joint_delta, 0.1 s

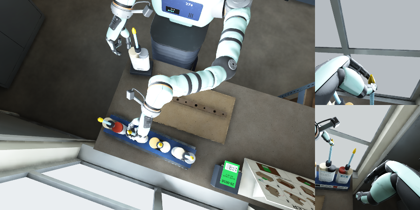R joints 138 67 -83 110 133 -116 148, 456 -122 481, 16 24 -96, 83 -56 0, 14, tips 13 20 105, 13 58 105, 5 36 62. L joints 99 26 -48 59 70 -83 118, 711 -19 397, 32 -59 -74, -87 -48 0, 4, tips 13 -28 104, 13 -52 105, 6 -38 52. Torso joints 229. Base. Camera 721 90 1061, -20 -7 -98, -31 95 0

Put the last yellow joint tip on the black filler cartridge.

R500500500500500500500501t500500500i500500500m500501500 L495501499506496502504496t501490497i502510496m500500501 B500500500
